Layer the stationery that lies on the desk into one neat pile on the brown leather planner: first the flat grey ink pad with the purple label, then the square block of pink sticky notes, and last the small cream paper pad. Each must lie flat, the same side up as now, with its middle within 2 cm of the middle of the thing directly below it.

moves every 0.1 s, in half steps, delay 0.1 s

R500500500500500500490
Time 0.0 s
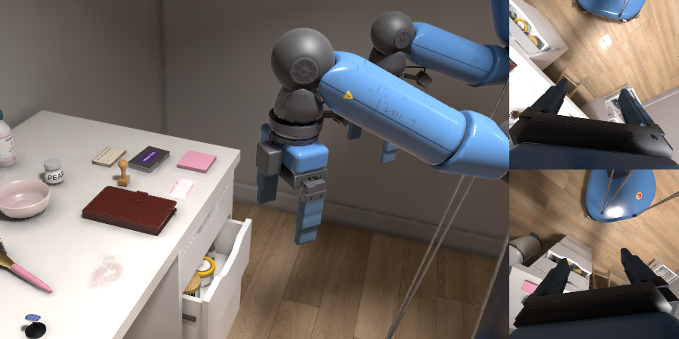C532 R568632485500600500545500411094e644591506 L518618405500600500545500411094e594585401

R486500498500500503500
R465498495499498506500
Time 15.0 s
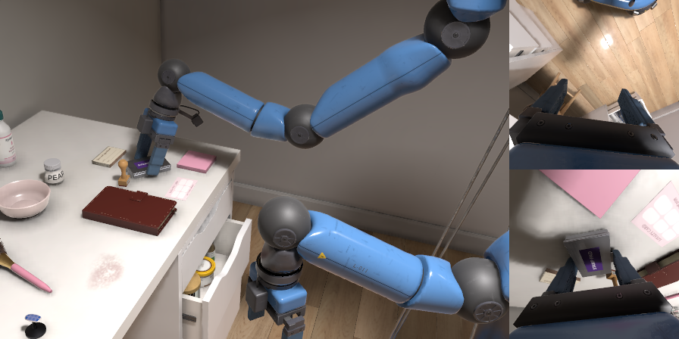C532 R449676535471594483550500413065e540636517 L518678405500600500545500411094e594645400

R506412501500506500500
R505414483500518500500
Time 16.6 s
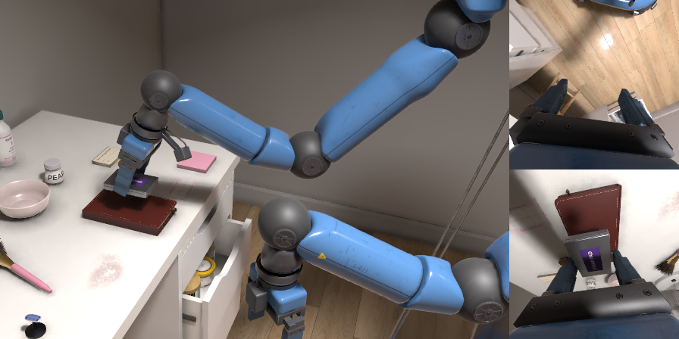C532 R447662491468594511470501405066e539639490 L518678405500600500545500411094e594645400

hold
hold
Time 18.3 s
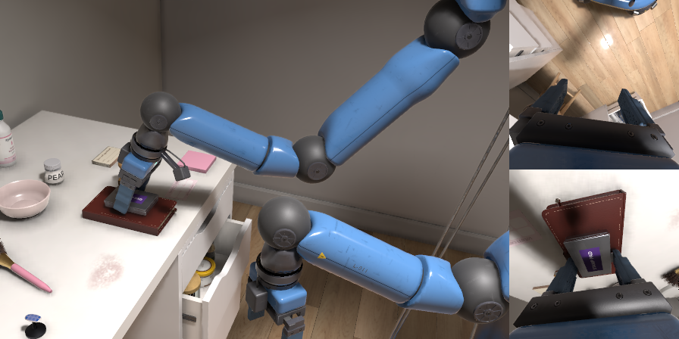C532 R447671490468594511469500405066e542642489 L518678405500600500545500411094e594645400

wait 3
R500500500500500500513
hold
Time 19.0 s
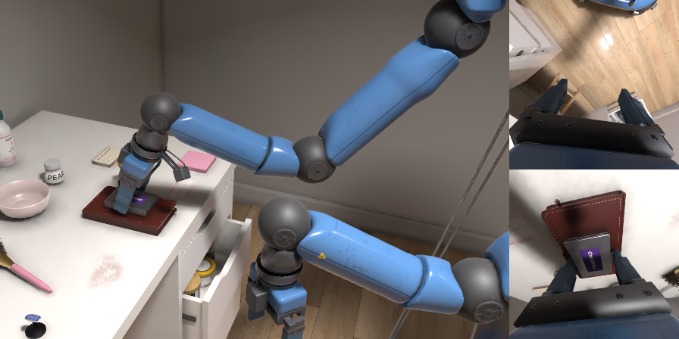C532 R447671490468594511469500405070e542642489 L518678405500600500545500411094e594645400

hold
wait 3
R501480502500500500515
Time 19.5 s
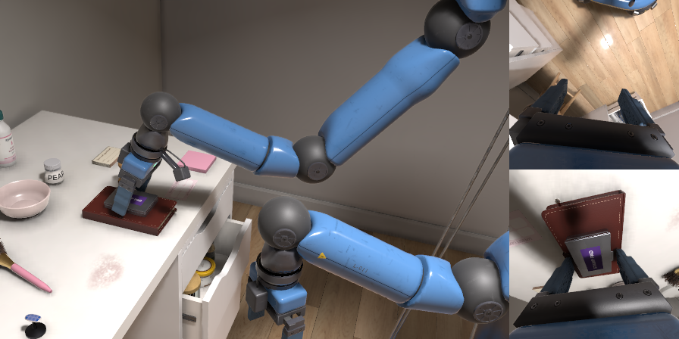C532 R447671490468594511469500405079e542642489 L518678405500600500545500411094e594645400

R504460505
R511440520
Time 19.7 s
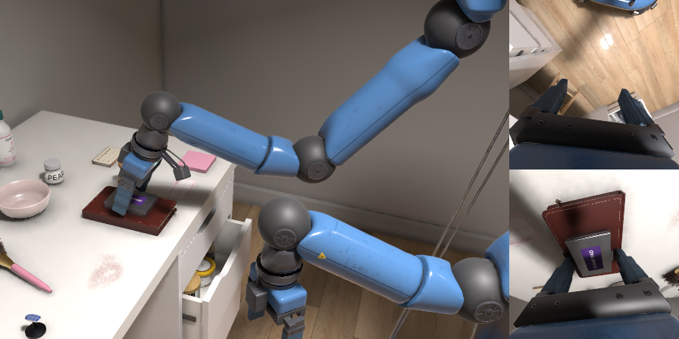C532 R447670490468594511469500405079e541641489 L518678405500600500545500411094e594645400

R519432536
R531444557500500503500
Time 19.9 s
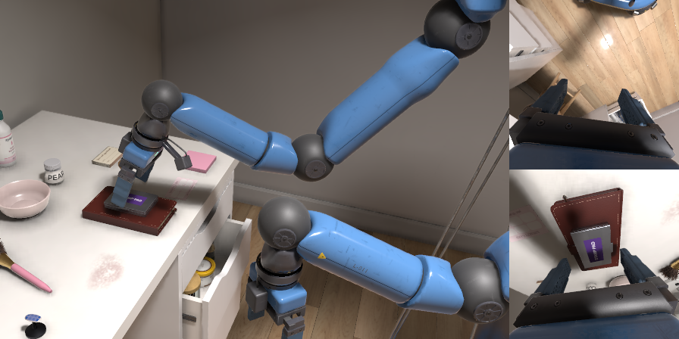C532 R448664492468594511469500405094e540641490 L518678405500600500545500411094e594645400

R542466574501500504500
R549486584
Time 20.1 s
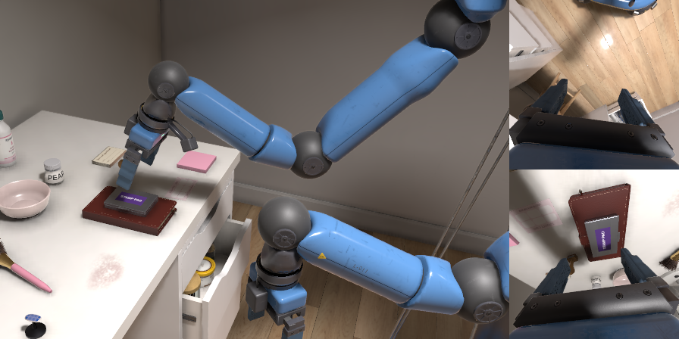C532 R451657498467594511469500405094e541641493 L518678405500600500545500411094e594645400

R550496585501500502500
R549500586503500503500
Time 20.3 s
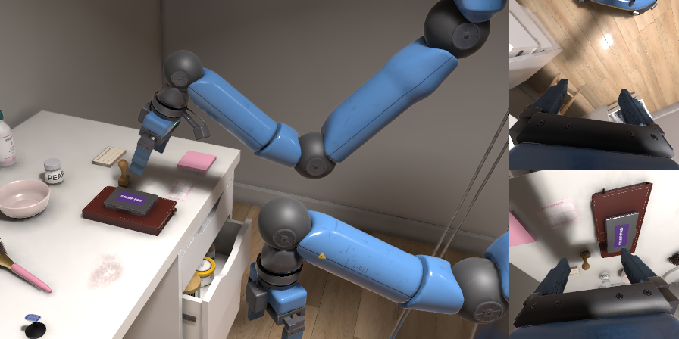C532 R456655507465593511469500405094e544644497 L518678405500600500545500411094e594645400

R549500586503502503500
R549502586503502503500
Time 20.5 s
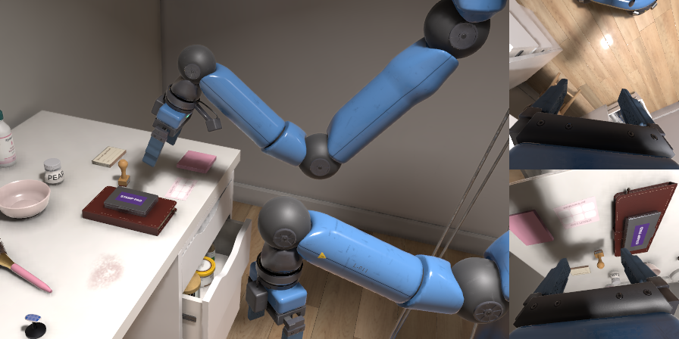C532 R462655516464593512469500405094e548646501 L518678405500600500545500411094e594645400

R548508585
R545524582501500504500
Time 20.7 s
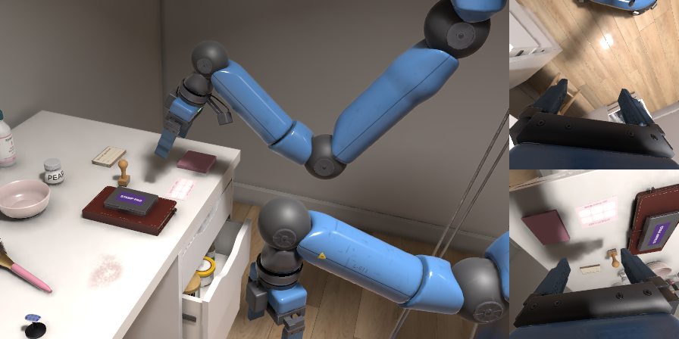C532 R467655526463592512468500405094e552648505 L518678405500600500545500411094e594645400

R540540573
R533558558501500502500
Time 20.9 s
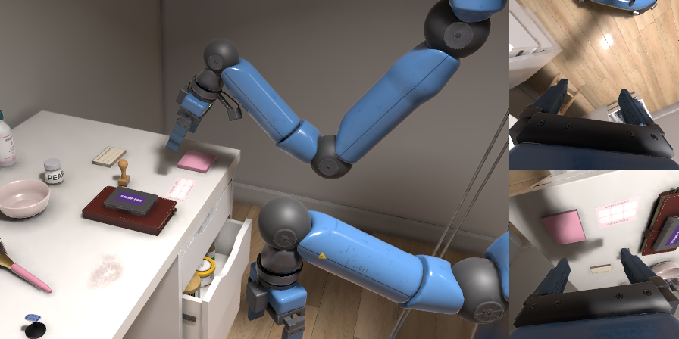C532 R472658535462591513469500405094e556650508 L518678405500600500545500411094e594645400

R525566541
R516556523501500502500
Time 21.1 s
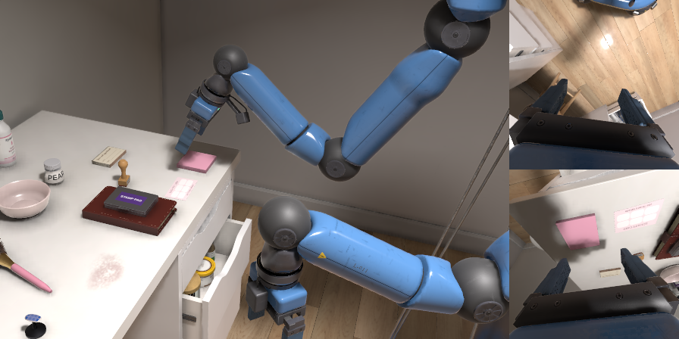C532 R476664542461591513469500405094e561653509 L518678405500600500545500411094e594645400

R507538512
R502518506
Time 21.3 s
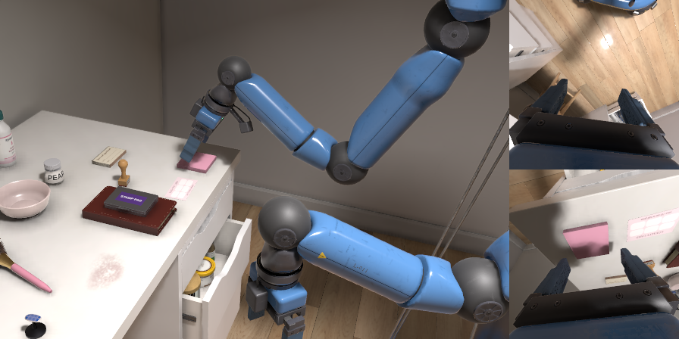C532 R477670545460591513469500405094e565655509 L518678405500600500545500411094e594645400

hold
hold
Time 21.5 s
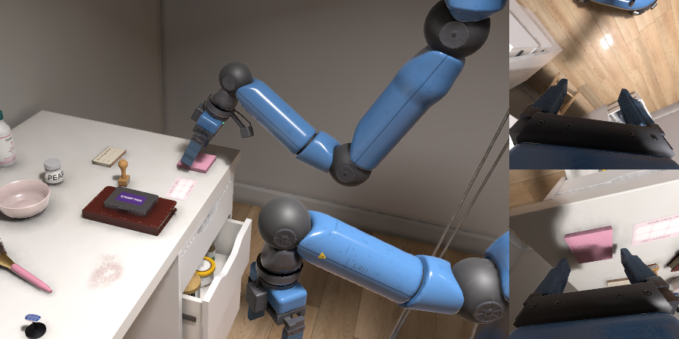C532 R478673546460591513469500405094e567655509 L518678405500600500545500411094e594645400

hold
R500510497
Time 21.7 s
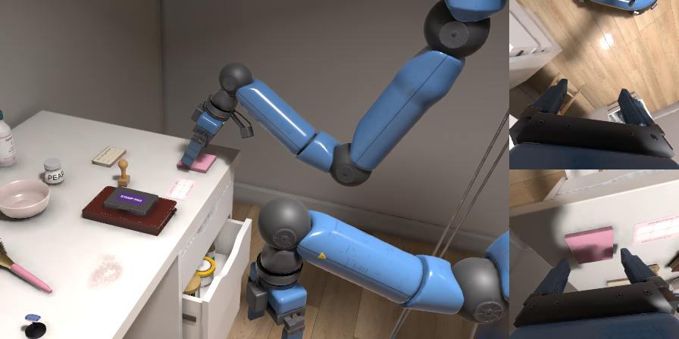C532 R478673546460591513469500405094e567655509 L518678405500600500545500411094e594645400

R500518497500502500500
R500520500
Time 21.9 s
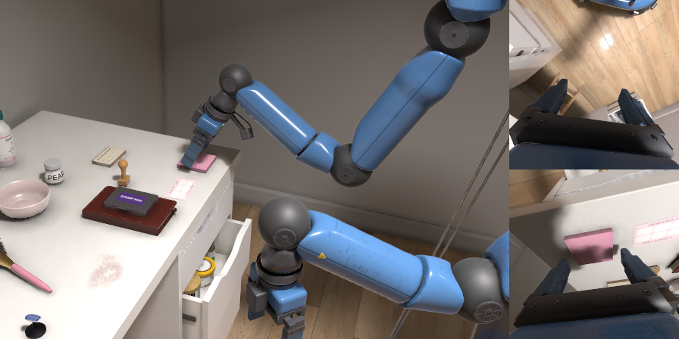C532 R478675545460591513469500405094e567655508 L518678405500600500545500411094e594645400

R498516501
R500510500
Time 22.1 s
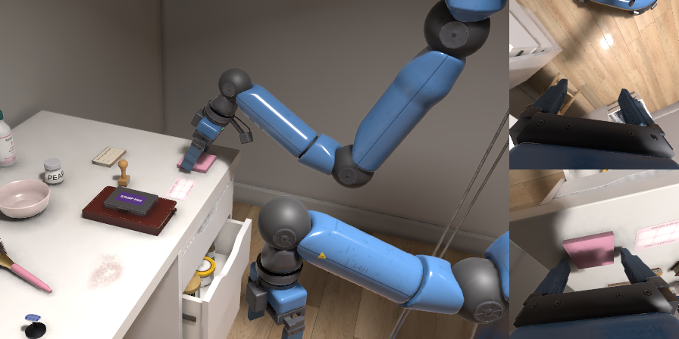C532 R478677545460591514468500405094e568656508 L518678405500600500545500411094e594645400

hold
hold
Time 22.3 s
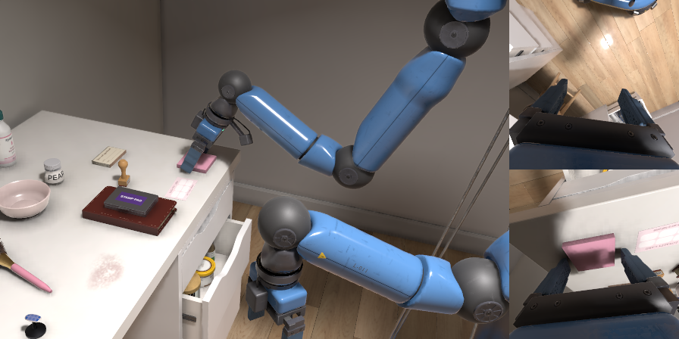C532 R478677545460591513468500405094e568656508 L518678405500600500545500411094e594645400

hold
R500498500500500500477
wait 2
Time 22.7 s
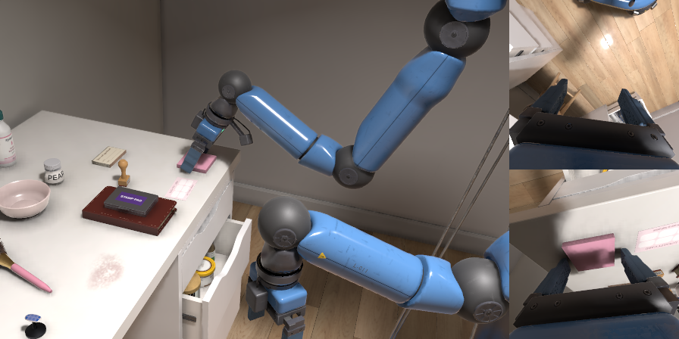C532 R478677545460591513468500405094e568656508 L518678405500600500545500411094e594645400

hold
hold
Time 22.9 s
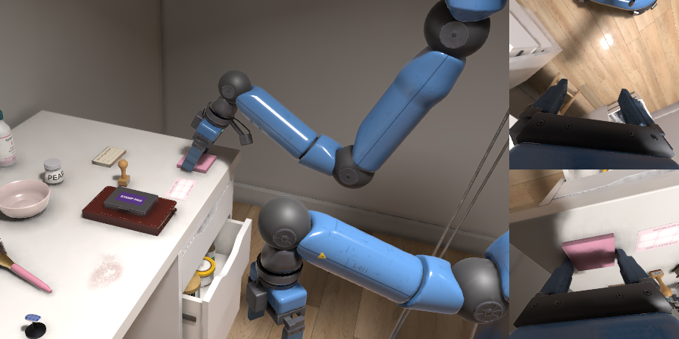C532 R478677545460591513468500405075e568656508 L518678405500600500545500411094e594645400

hold
hold
R500500500500500500494
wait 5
R502502499
hold
hold
hold
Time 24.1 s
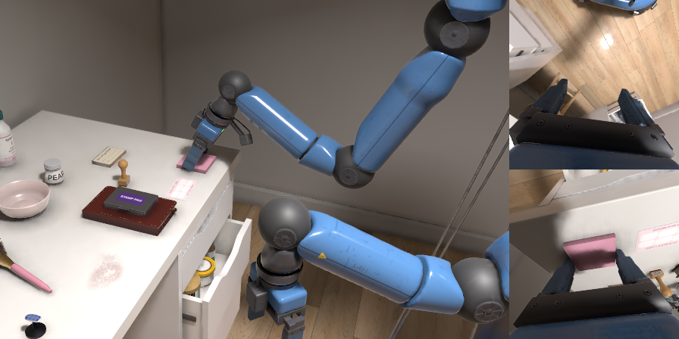C532 R478677545460591514468500405075e568656508 L518678405500600500545500411094e594645400

R500480500
R499456498
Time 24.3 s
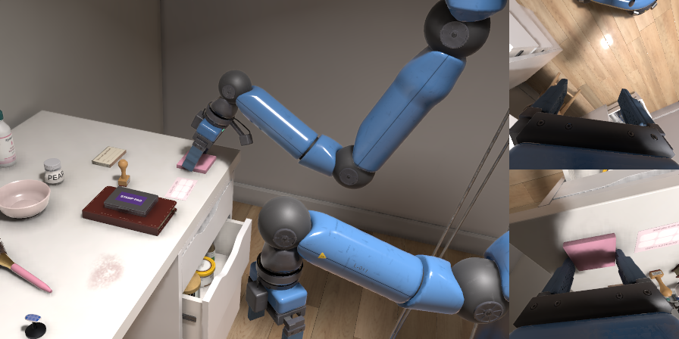C532 R478677545461591513468500405075e568656508 L518678405500600500545500411094e594645400

R494428492
R489412480
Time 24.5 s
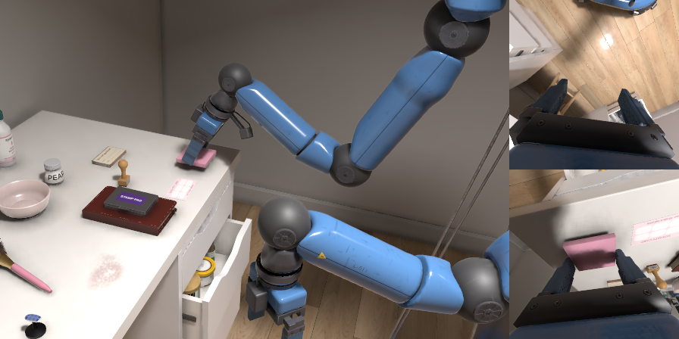C532 R477671545460591513468500405075e566655508 L518678405500600500545500411094e594645400

R474418454
R459442430
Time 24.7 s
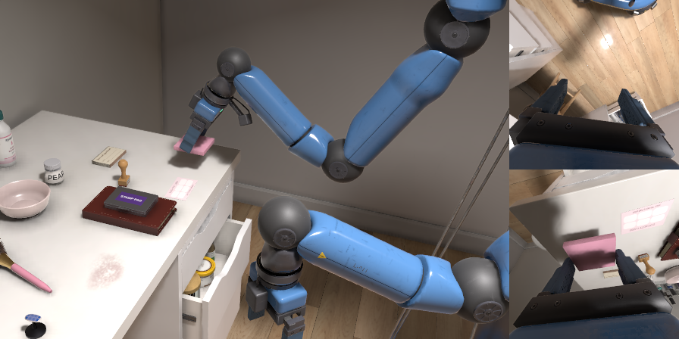C532 R476661542460591514468500405075e562653509 L518678405500600500545500411094e594645400

R451470414
R448490406
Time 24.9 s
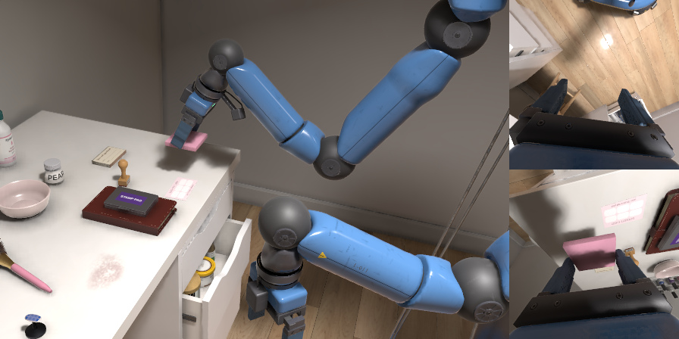C532 R471656533461591514468500405075e557651508 L518678405500600500545500411094e594645401

R445496406
R445498406
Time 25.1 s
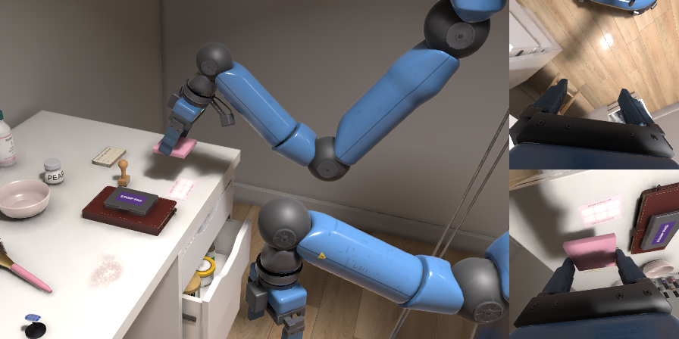C532 R465656523461591514468500405075e553649504 L518678405500600500545500411094e594645401

R446500404
R446504404
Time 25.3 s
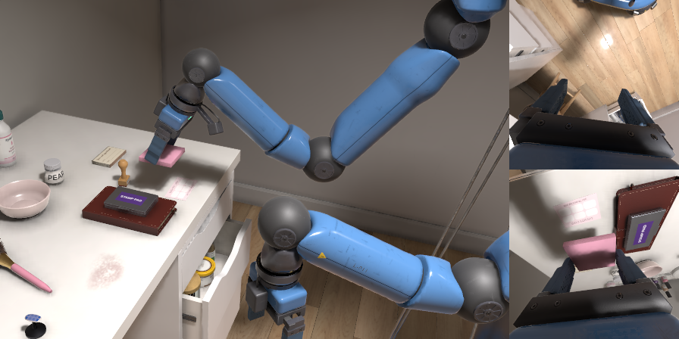C532 R459655512461591514468500405075e549647500 L518678405500600500545500411094e594645401

R449512410501498502500
R455520418
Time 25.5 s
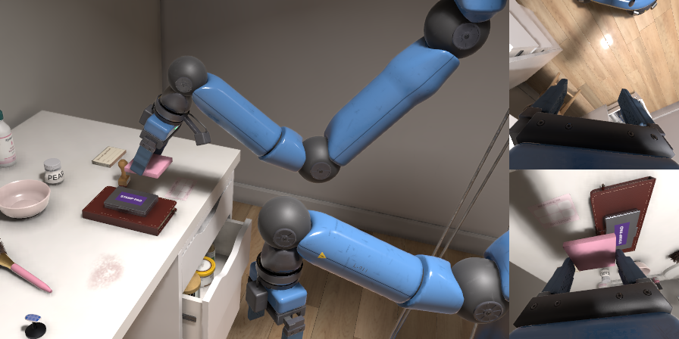C532 R453656502461591514468501405075e545645495 L518678405500600500545500411094e594645401

R467522439
R480522462
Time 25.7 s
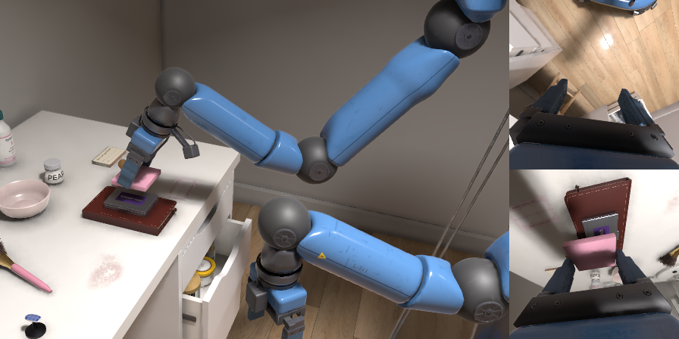C532 R448659493461591514468501405075e543643491 L518678405500600500545500411094e594645401

R490514485
hold
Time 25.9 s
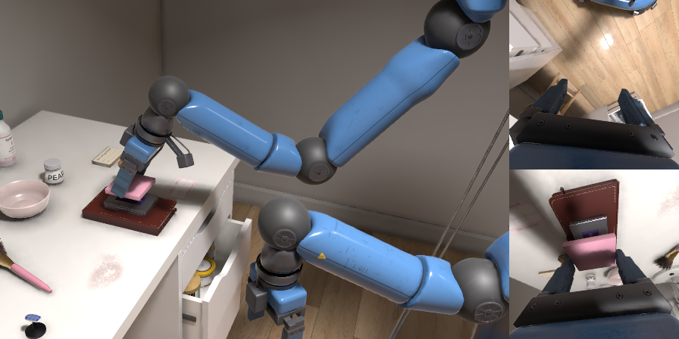C532 R447661490460591514468501405075e542642489 L518678405500600500545500411094e594645400

hold
hold
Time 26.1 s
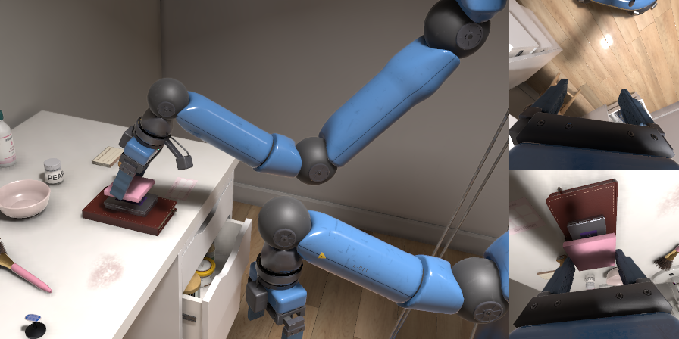C532 R446661490460591514468501405075e542642488 L518678405500600500545500411094e594645401

hold
hold
R500512500
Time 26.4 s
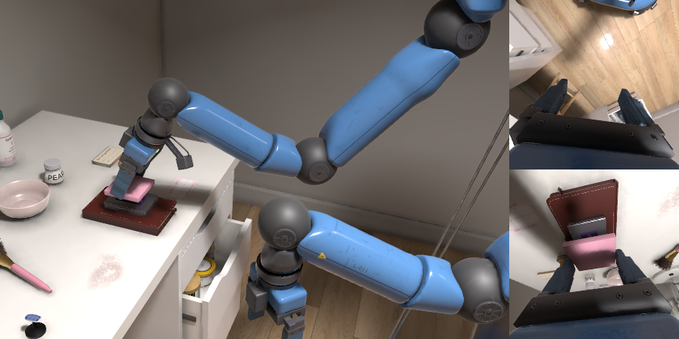C532 R446661490460591514468501405075e542642489 L518678405500600500545500411094e594645401

R501524502497500500500
R503526500
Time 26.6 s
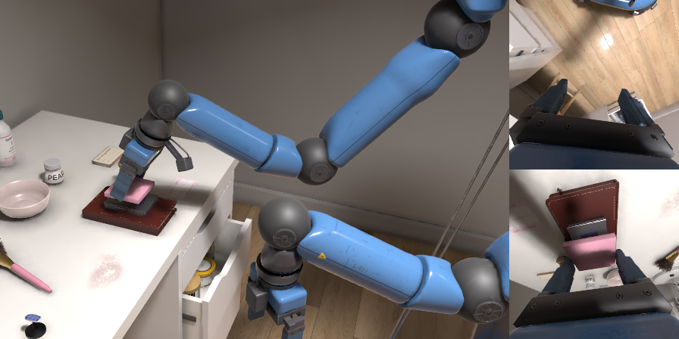C532 R446663490460591514469501405075e542642489 L518678405500600500545500411094e594645400

R500522500
hold
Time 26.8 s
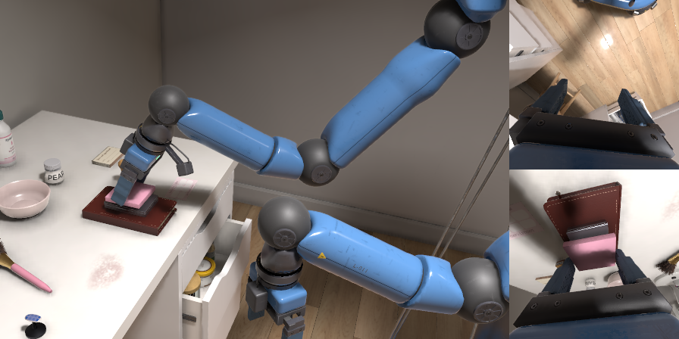C532 R447666490460591513468500405075e543643489 L518678405500600500545500411094e594645400

R502502499
hold
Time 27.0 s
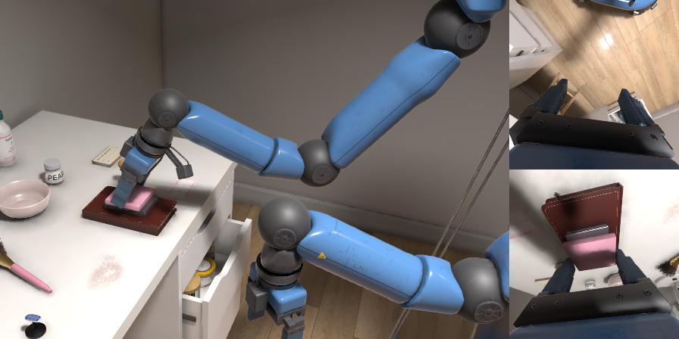C532 R446667490460591513468500405075e544643489 L518678405500600500545500411094e594645400

hold
R500500500500500500513
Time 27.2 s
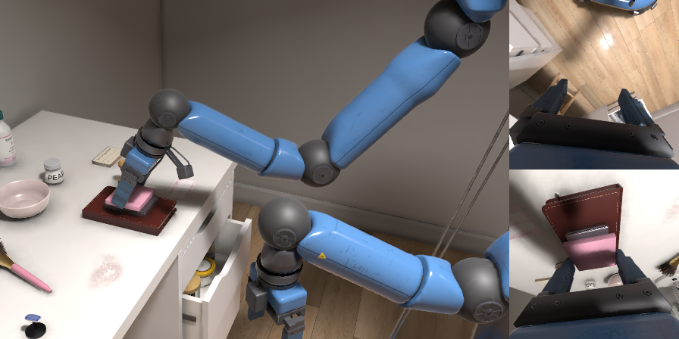C532 R447667490460591513468500405075e544644489 L518678405500600500545500411094e594645400

hold
hold
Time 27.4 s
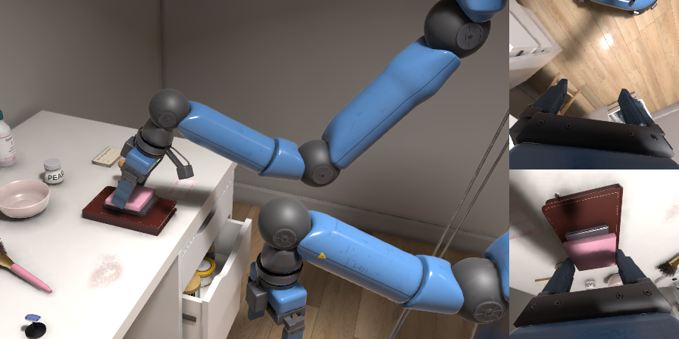C532 R447667490460591513468500405075e544644489 L518678405500600500545500411094e594645400

hold
hold
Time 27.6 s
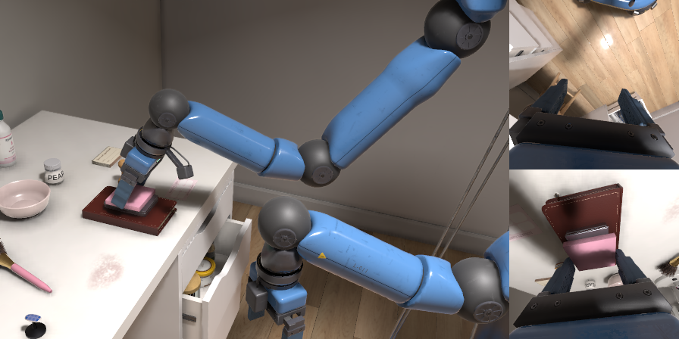C532 R447667490460591513468500405081e544644489 L518678405500600500545500411094e594645400

hold
hold
hold
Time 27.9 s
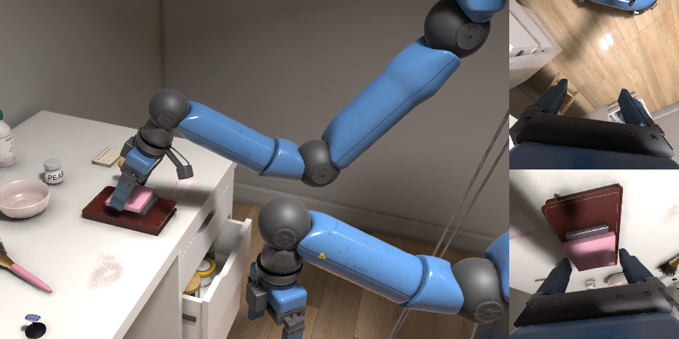C532 R447667490460591513468500405088e544644489 L518678405500600500545500411094e594645400

R498478504500500500506
R496458511
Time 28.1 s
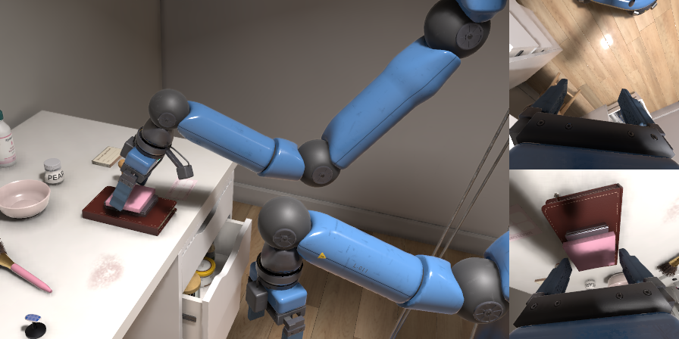C532 R447667490460591513469500405093e544644489 L518678405500600500545500411094e594645400

R486446537503500503500
R474448564502500506500
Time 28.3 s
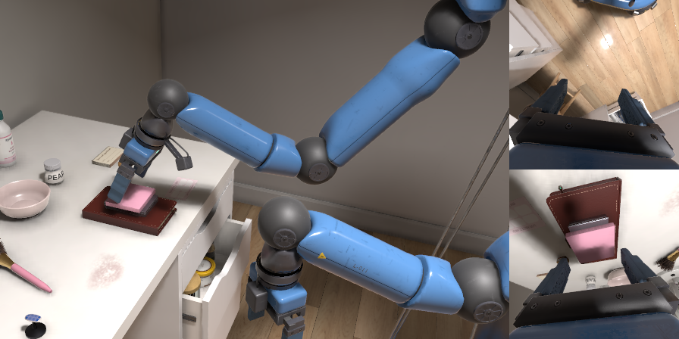C532 R446662492460591513469500405094e542642489 L518678405500600500545500411094e594645400

R468466585502500506500
R464484596502500506500
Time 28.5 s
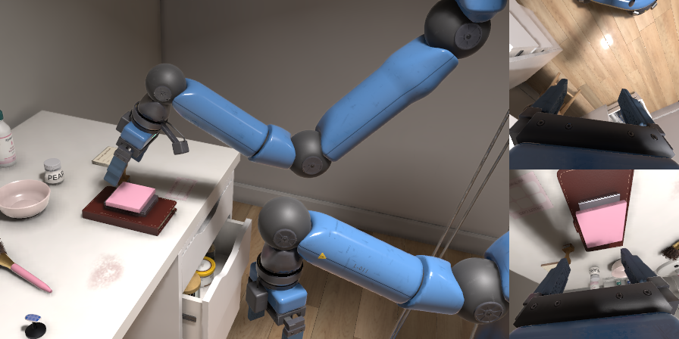C532 R442656500458589514469500405094e540640492 L518678405500600500545500411094e594645400

R460494601502500509500
R459498599502500509500
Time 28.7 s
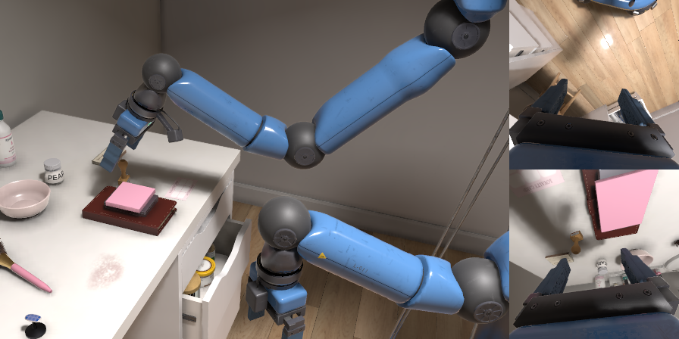C532 R438655511456588515469500405094e537638497 L518678405500600500545500411094e594645400

R460500601503500507500
R461504598503500507500
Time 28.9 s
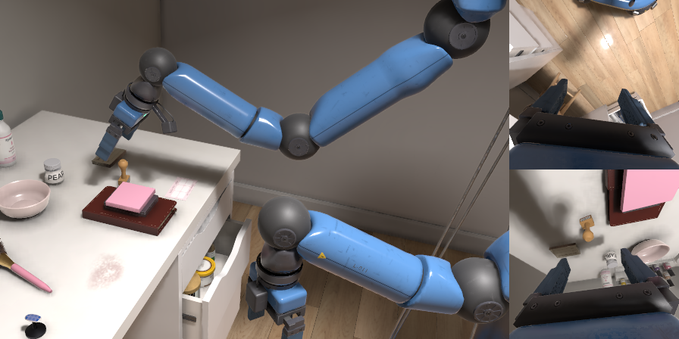C532 R434655522453587515469500405094e535635502 L518678405500600500545500411094e594645400

R463518594503500510500
R465536587503500510500
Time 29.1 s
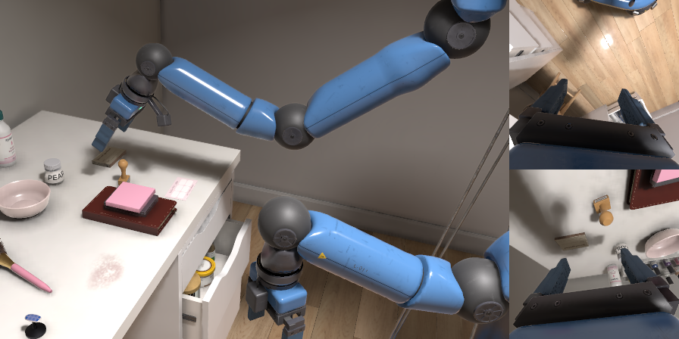C532 R429656533451585516469500405094e533632507 L518678405500600500545500411094e594645400

R472558571503500507500
R480570549502500506500
